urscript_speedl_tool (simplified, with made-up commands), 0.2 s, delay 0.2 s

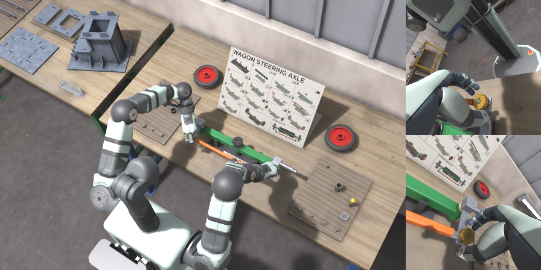R 59 1628 766, 1 100 4, 85 -3 53, 40, tips 12 13 105, 20 66 106, 6 65 105, -8 34 55. L -239 1627 964, 0 100 4, -14 -3 99, 40, tips 13 -13 105, 20 -66 106, 5 -66 105, -9 -33 55. Base. Camera 1743, -10 86 51, 99 11 0

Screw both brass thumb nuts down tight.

right: speedl(in_tool([-0.003, 0.001, -0.007, 0.01, 0.01, -1.51]), a=5)
right: rq_move(126)
right: set_thumb([0.000, 0.000, 0.000])
right: set_index([0.000, 0.000, 0.000])
right: set_middle([0.000, 0.000, 0.000])
right: set_ring([0.000, 0.000, 0.000])
left: speedl(in_tool([-0.005, -0.002, -0.007, -0.01, -0.03, -2.02]), a=5)
left: rq_move(127)
left: set_thumb([0.000, 0.000, 0.000])
left: set_index([0.000, 0.000, 0.000])
left: set_middle([0.000, 0.000, 0.000])
left: set_ring([0.000, 0.000, 0.000])
set_base([0.000, 0.000, 0.00])
